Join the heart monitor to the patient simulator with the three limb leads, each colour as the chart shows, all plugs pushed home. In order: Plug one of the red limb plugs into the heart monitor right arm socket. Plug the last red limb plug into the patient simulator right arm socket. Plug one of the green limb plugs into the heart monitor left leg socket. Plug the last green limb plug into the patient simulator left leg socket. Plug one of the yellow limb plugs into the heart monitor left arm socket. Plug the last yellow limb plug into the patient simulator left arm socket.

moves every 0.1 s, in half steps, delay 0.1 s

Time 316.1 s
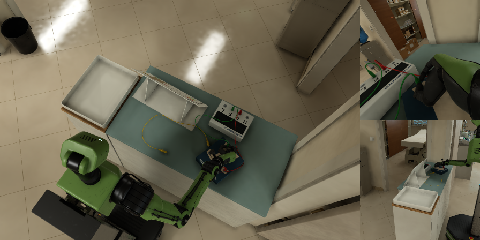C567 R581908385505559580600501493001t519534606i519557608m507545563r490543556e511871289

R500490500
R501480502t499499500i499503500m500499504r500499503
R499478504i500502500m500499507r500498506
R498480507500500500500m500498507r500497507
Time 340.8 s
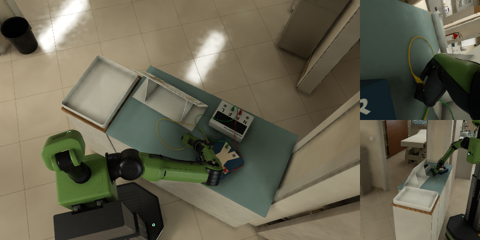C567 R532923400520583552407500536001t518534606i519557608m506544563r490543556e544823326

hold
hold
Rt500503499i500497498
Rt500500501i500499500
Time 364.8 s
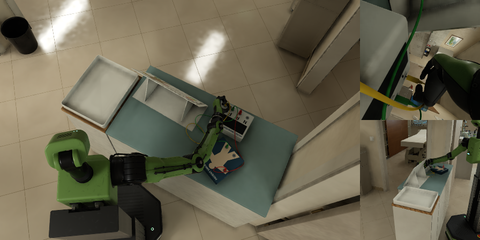C567 R584897448579530554444497583007t518531607i518563608m506544570r490541565e528852344

R500498500m500500502
Rm500500501
hold
Rt500504500i500496500
Ri500495500
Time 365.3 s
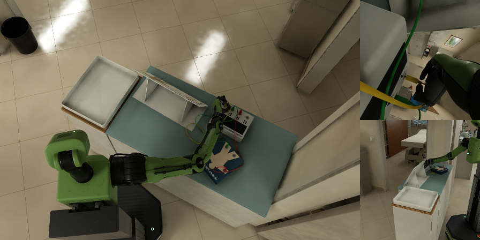C567 R584897448578530554444497583005t517532607i518562608m506544574r490541566e528851344

Rt500504499
Ri501495500
Rt500502500i501495500
Ri501495500
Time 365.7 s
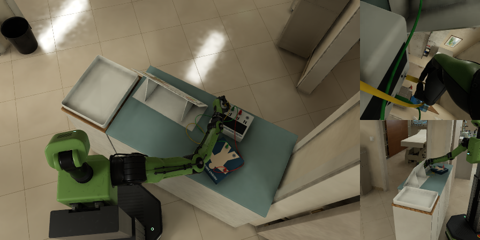C567 R584897448578530554444497583000t517536606i519556608m506544574r490541566e528851344

Rt500501499i500496498
Rt502509494i502490493m500500498r500500498
Rt502516490i503485489m500500497r500500497
Rt502517490i503484489m500500497
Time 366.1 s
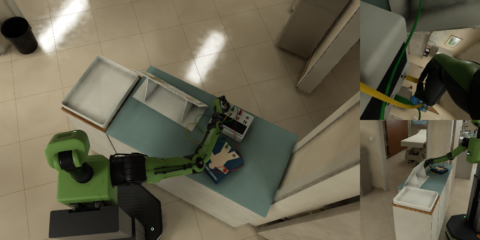C567 R584897448578530554444497583000t518537606i519553607m506544573r490541565e528851344

Ri503485490m500500497r500500497
Rm500500497r500500497
Rm500500497
R497502497500498500500m500500497r500500497
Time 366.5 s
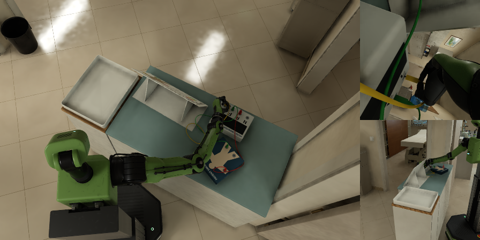C567 R584897448578530555444497583000t518538605i519553607m507544569r490541561e528851344

R496506495499496498500
R499510496m500500497r500501497
R499514498500500500500
R500516500m500500497r500501498
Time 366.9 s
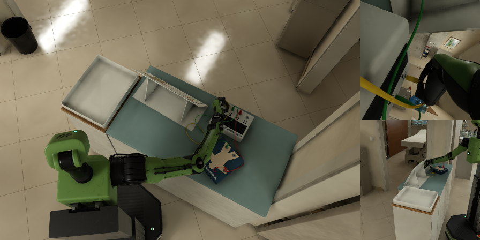C567 R583897448578528556442497582000t517538605i519553607m507544566r490541558e528852344

R502518499498502501500
R502520499
Rm500501499r500501499
hold
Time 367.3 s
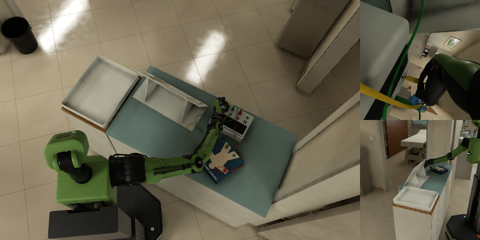C567 R583897448578528556443497582000t516538605i519553607m507544563r490542556e527852345

hold
R506516498498502501500t504518488i504482487
R508514500498504501500t504519488i504481486
R508516500
R506518500498504501500t504519488
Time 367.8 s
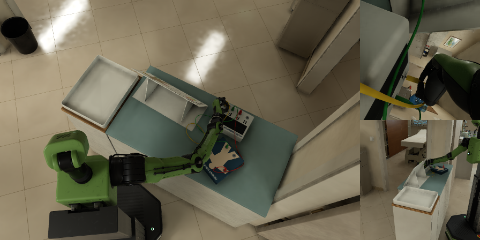C567 R584897448579528555444497582000t516539605i519553607m507545563r490543556e527852345

R504520499
R503522497
R505522496
hold
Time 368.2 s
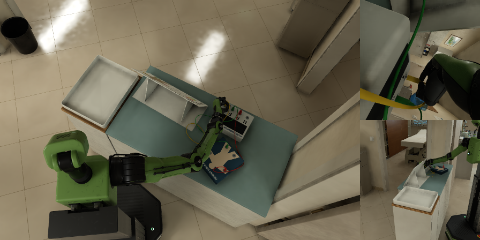C567 R584898448579529554444497583000t515539605i519553607m507545563r490543556e527852346

hold
hold
R505516496
R507514496
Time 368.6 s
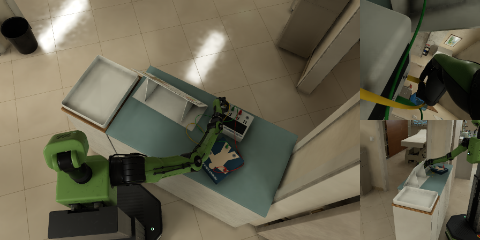C567 R584898448579529554445497583000t515539605i519553607m507545563r490543556e526852347

R508516498498502501500
R508520498
R505524496
R506522498497502499500
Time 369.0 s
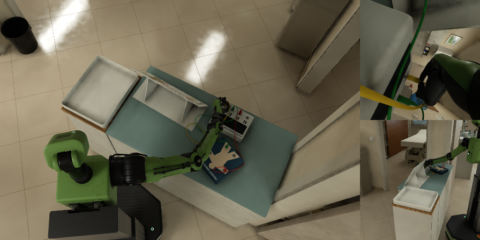C567 R584898448579529553445496584000t516539605i519553607m507545563r490543556e526852347

R505520496
hold
hold
R504512499t505518489
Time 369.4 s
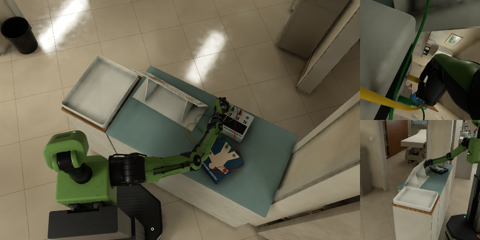C567 R585899448580528553445497584000t515539604i519553607m507545563r490543556e526852348

R503504501t504512493i503487491m500500502r500499502
R503504501t502500499i500501497m500499504r500498506
Rt502492503i499510500m500499509r500497507
R502504499t501490502i498512501m500499506r500498507
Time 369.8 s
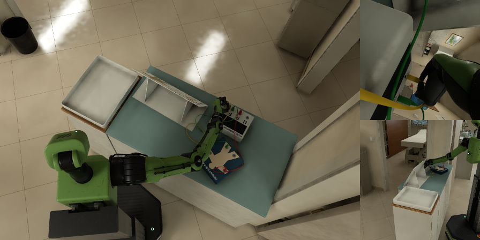C567 R585899449580529553446497584000t516538604i519554607m507545564r490542558e526852347

R500500500500500500500t501490503i498511502r500500505
R492490496498498501500t500496501i499505501m500500502
R484482488496496501500t500499500i500501500m500500504
R476472482493494504500i500499500r500500501
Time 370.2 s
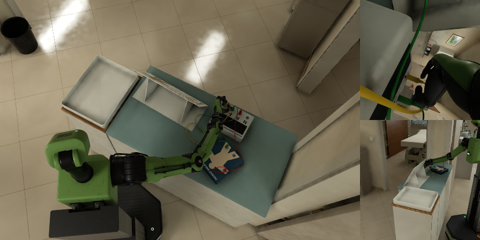C567 R584899448580530553445498584012t518528607i517566608m507544571r490540565e527852346

R473460479492496507500
R480432477488504510500i500499500
R491414469485516513500
R500426446478534511500t500501500
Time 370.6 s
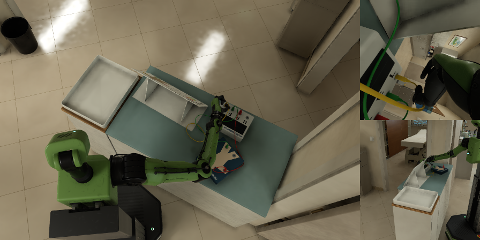C567 R580891444577537551444501583011t518529606i517565608m507544574r490540566e535846335

R501456416473550508500
R491480398476560505500
R479492391487562504500
R464500392495562504500
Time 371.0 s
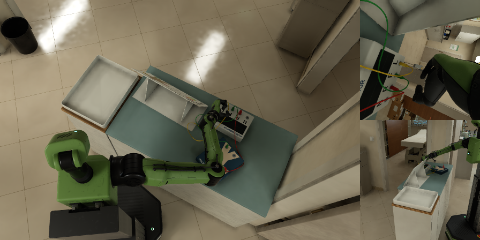C567 R579880426586548514477513596010t518530606i517565608m507544574r490540566e547826328

R456502392501562504500
R454508393506560505500
R455516395508556506500
R458532400509552510500
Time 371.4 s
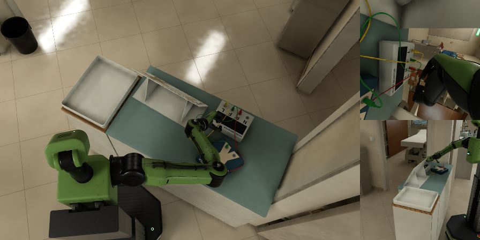C567 R570880403583551480517510598010t518530606i517565608m507544574r490540566e549820326

R461546403510550513500
R464562411509548516500
R466568418510544518500
R472562437509534514500
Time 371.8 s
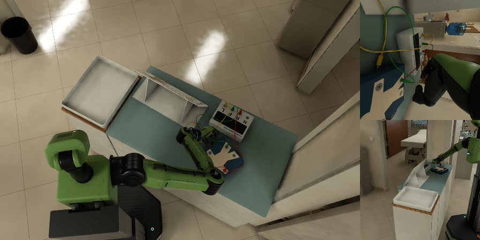C567 R562891383567561458548507587010t518530606i517565608m507544574r490540566e546829319

R480548456505524511500
R489526478504514505500
R496510493
hold
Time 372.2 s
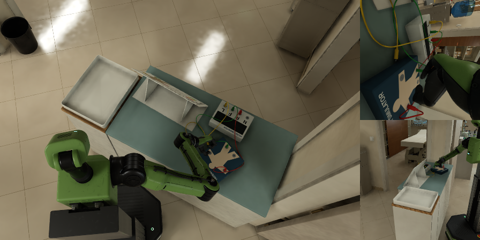C567 R558899375556567452560507580010t518530606i517565608m507544574r490540566e542837314

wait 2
R498500501500500500500
R498496501
R500484500e500484500
R500466500e500466500
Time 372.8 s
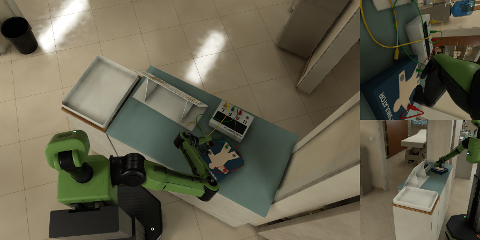C567 R558898375556567452560507579010t518530606i517565608m507544574r490540566e541837314

R500450500e503452501
R499442498e503448501
R502444499e503448501
R502450499e502450499
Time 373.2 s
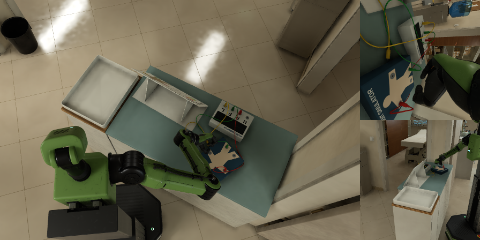C567 R558888375557567452560506579010t518530606i517565608m507544574r490540566e542828314

R502456499e500456500
R499466498e497462497
R499482498e497480499
R500496500
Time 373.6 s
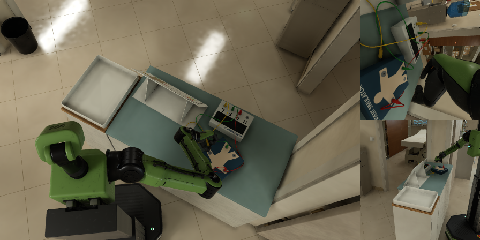C567 R558880374556567452561507579010t518530606i517565608m507544574r490540566e541819314

hold
hold
hold
R499518469496506501500
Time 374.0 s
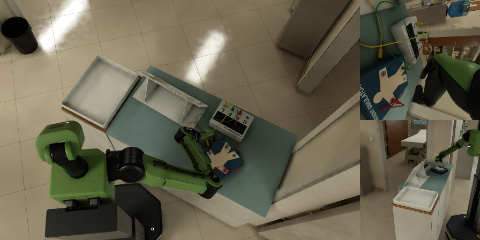C567 R558880375556567451560507579010t518530606i517565608m507544574r490540566e541818314

R500536439490512503500
R503546422488516502500
R505542427490516501500
R502528453494510502500
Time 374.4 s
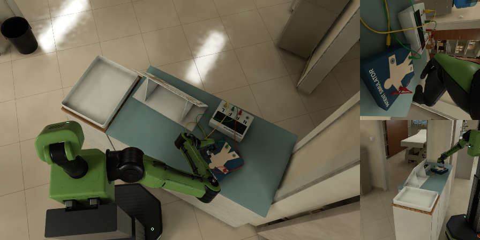C567 R558887363551565443567512574010t518530606i517565608m507544574r490540566e540819310

hold
R497500499
hold
B500500501
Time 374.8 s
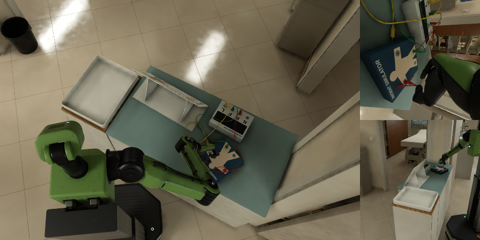C567 R558890358549564441569514571010t518530606i517565608m507544574r490540566e539820307

B500500509
B500500524
R499500503 B500500543
R497500505 B500500557
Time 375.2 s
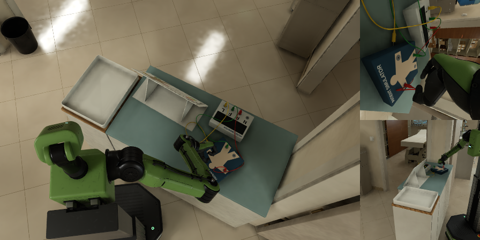C567 R556890364551564443566514574010t518530606i517565608m507544574r490540566e539820310

R497498505 B500500568
R499498503 B500500572
B500500571
B500500564
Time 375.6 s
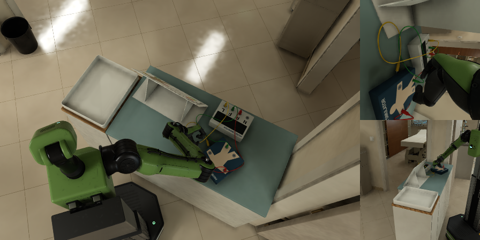C567 R543890385560564452552514584010t518530606i517565608m507544574r490540566e535820330

B500500554
B500500539
R501500497 B500500521
hold
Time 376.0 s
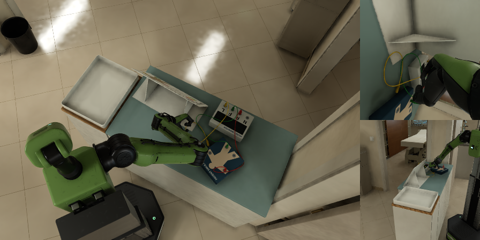C567 R528890403567564463538514591010t518530606i517565608m507544574r490540566e530820347

R503500497
R501500497
hold
hold
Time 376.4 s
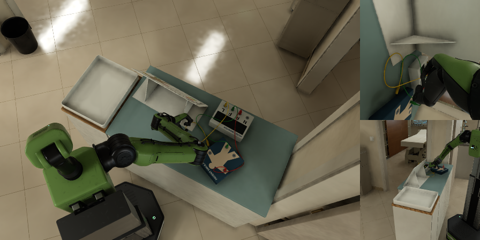C567 R528890403567564463538514592010t518530606i517565608m507544574r490540566e529820348

R504502499500502500500
R522514491503514497500
R547528483506528494500
R571542474510542491500
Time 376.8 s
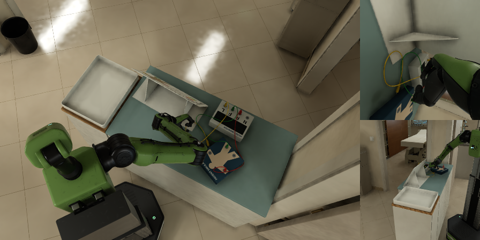C567 R531892402566564459544512589010t518530606i517565608m507544574r490540566e529821348

R588550466513552488500
R593554461516558485500
R588552460518558484500
R566544469517548486500
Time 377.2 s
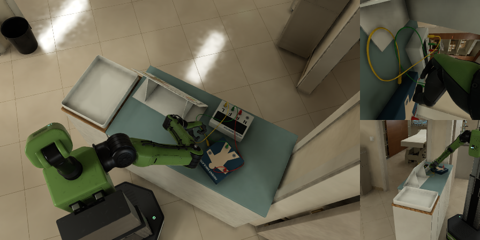C567 R548902394553563443574499568010t518530606i517565608m507544574r490540566e525827347

R540530481516534491500
R516514491509518495500
hold
hold
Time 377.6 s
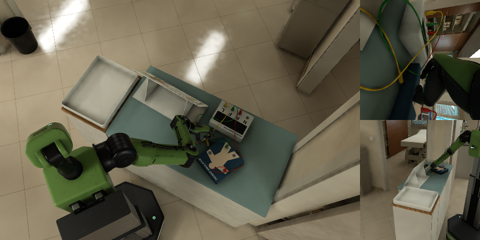C567 R555908390544565438586490550010t518530606i517565608m507544574r490540566e520833349

hold
R504528505492504507500
R507552508486508515500
R503558510492506515500
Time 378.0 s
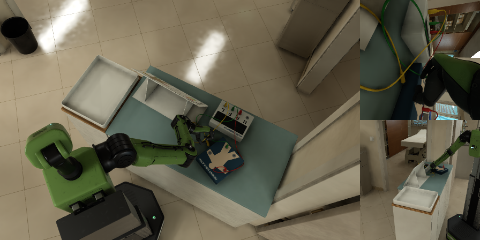C567 R555911390540564435587494548010t518530606i517565608m507544574r490540566e518834350

R500544506505502511500
R502532506511500507500
R506524505510500505500
R506518506508500504500
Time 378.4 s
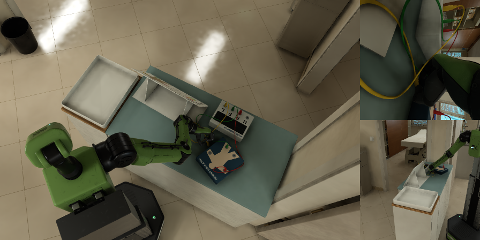C567 R556920392535567434588500547010t518530606i517565608m507544574r490540566e512839354

R504516505507500502500
R501512504505500503500
R500508500
R498504501503500501500
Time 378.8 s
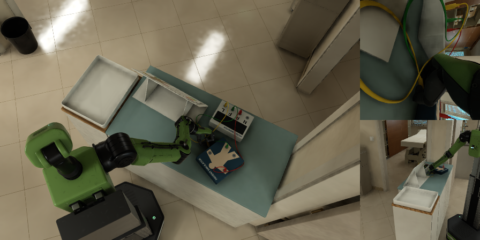C567 R557923393533571437589500546010t518530606i517565608m507544574r490540566e511840355

Rt500499500
hold
R500502500i500499499
Rt501503501i501495500
Rt501504500
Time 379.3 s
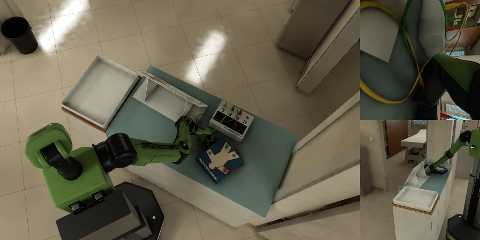C567 R557923393533571438589499546010t517529606i517565608m507544574r490540566e511840355

hold
Rt501503500i501495500
Rt500502500i500495500
Ri501495500
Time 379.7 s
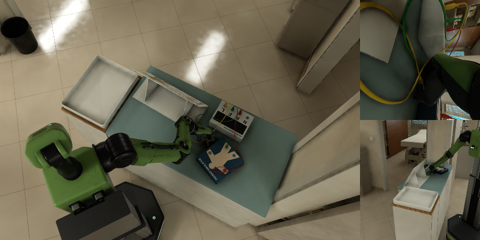C567 R557923393533572438589499546004t518533606i518562608m507544574r490540566e511840355

Ri501495500
Rt501501499i501497498m500500499
Rt501504498i501494497m500500497r500500497
Rt501507496i502491495
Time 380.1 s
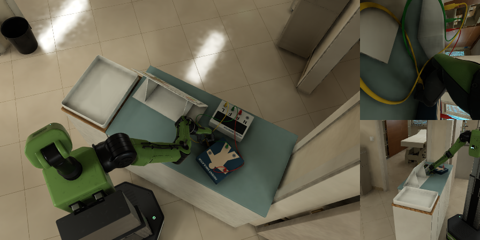C567 R557923393533572438589499546002t517534606i518559608m507544574r490540566e511840355

Rt501507497m500500497r500500497
Rm500500497r500500497
R497500499m500500497r500500497
R498494501499498498500i501492497m500500497r500500497
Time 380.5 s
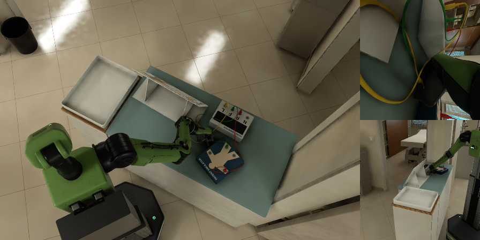C567 R557923393533571438589499546001t517535606i519558607m507544570r490540562e511840355

R496484501499498496500m500500497r500500497
R495470504498498494500
R494462506498498492500t500506497i500494497m500500497r500501497
R495450510495492491500t500504498i500496498m500500497
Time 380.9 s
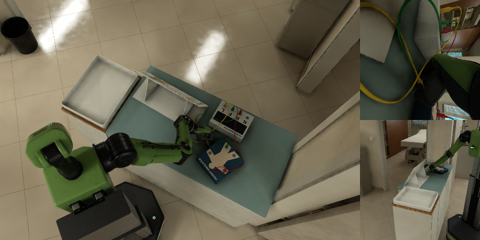C567 R556919394536570438588497547001t517534606i519557608m507544566r490540559e513839354

R496440514493486492500m500501498r500501499
R497440516492476494500r500501500
R494450514489468497500t501505498i501495498
R492458513485464500500t501504498i501496498
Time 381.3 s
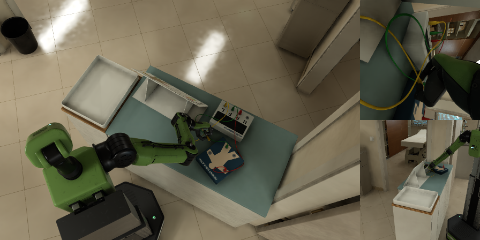C567 R555908397547566441581495559002t517534606i518557608m507545564r490542557e519833352

R487462512484464501500
R486466509481464500500m500500501
R485468505479466500500r500500501
R485470500477468499500
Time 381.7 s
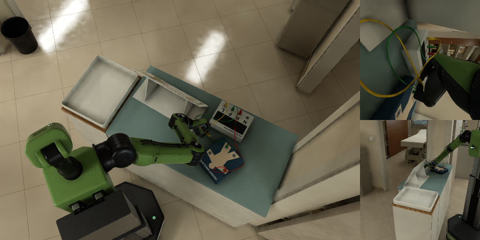C567 R554900399561559447563504578002t518534606i519557608m507545564r490542557e526825349

R487472500476470497500
R491478499479476498500
R494486500485482498500
R497494499491492499500
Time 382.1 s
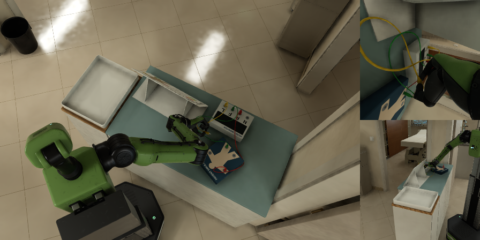C567 R552894399571551452548514586002t518534606i519557608m507545565r490542558e530819348

hold
hold
hold
R500492500493492498500
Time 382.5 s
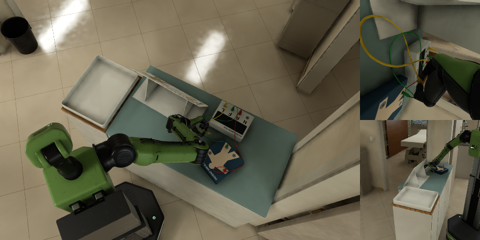C567 R552894399573548452545518588002t518534606i519557608m507545565r490542558e530818349

R501484502486486496500
R499478503481478493500
R497474503477476493500
R497474503472474492500
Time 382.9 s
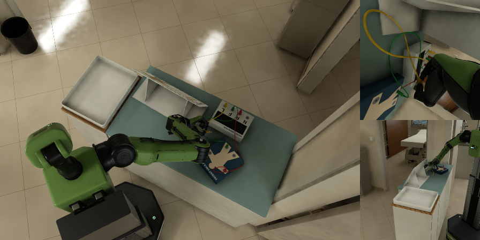C567 R552890399580541457536525590002t518534606i519557608m507545565r490542558e532815349

R496476501472474492500
R494478500472474492500
R494478500470474491500
R494480500470474491500
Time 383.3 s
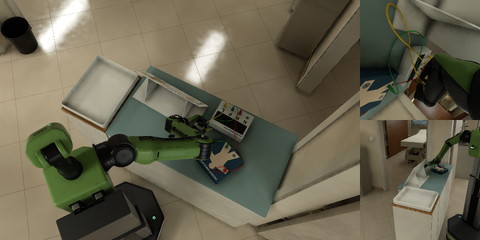C567 R552885400589530464522539589002t518534606i519557608m507545565r490542558e534810351

R494482500470474491500
R493482498470476491500
R491484499470476491500
R491486499470476491500
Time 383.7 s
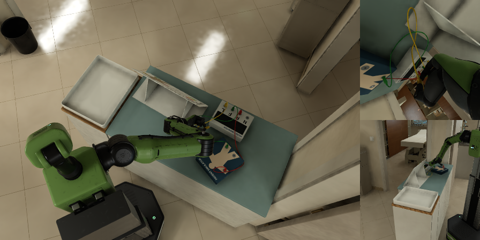C567 R550880400596516478509559580002t518534606i519557608m507545565r490542558e535806353

R491486499470476491500
R493488498470478491500
R493488498469478489500
R495488497469478489500
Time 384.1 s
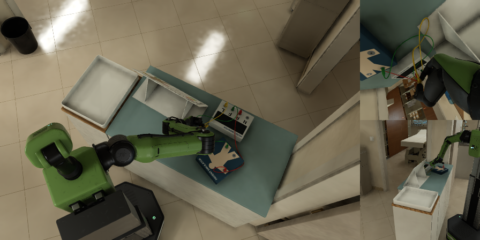C567 R549878401599507491502573569002t518534606i519557608m507545565r490542558e536803354

R495490497469478489500
R495490497469480489500
R496492499469480489500
R497492499469480487500
